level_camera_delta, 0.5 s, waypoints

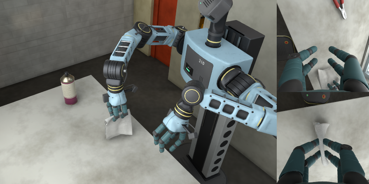R -65 731 759, 3 100 -7, 46 -7 -89, 0, tips 19 -10 130, 19 6 128, -19 8 130, -19 -8 129. L 110 692 580, -33 93 -17, -82 -38 -42, 28, tips 19 22 131, 19 -22 131, -19 -22 131, -19 21 131. Camera 847, 2 62 78, 100 -3 0

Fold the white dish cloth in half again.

R488474488476500487499t500508497i500490496m500488495r500512495 L500500500t500500500i500500500m500500500r500500500
